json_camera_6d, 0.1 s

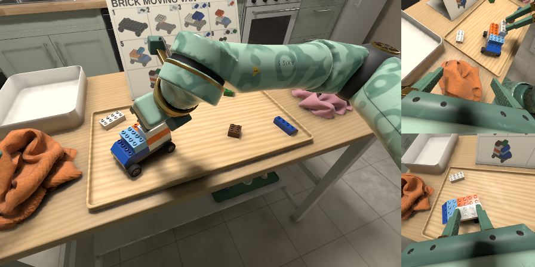R -100 -32 408, -46 20 86, 71 -50 50, 36. L -364 5 322, 44 24 87, 70 51 -50, 110. Base. Head -21 45. Camera 381, 0 -71 -71
{"right": {"position": [-0.100, -0.032, 0.408], "rotation": [-0.527, -0.845, -0.086, 0.713, -0.495, 0.497], "gripper": 0.036}, "left": {"position": [-0.364, 0.005, 0.322], "rotation": [0.562, -0.826, -0.052, 0.702, 0.510, -0.497], "gripper": 0.110}, "base": [0.000, 0.000, 0.000], "head": [-0.362, 0.788]}

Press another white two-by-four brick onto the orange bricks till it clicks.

{"right": {"position": [-0.099, -0.022, 0.421], "rotation": [-0.536, -0.842, -0.063, 0.713, -0.492, 0.499], "gripper": 0.036}, "left": {"position": [-0.365, 0.004, 0.324], "rotation": [0.562, -0.826, -0.051, 0.702, 0.508, -0.499], "gripper": 0.110}, "base": [0.000, 0.000, 0.000], "head": [-0.363, 0.790]}
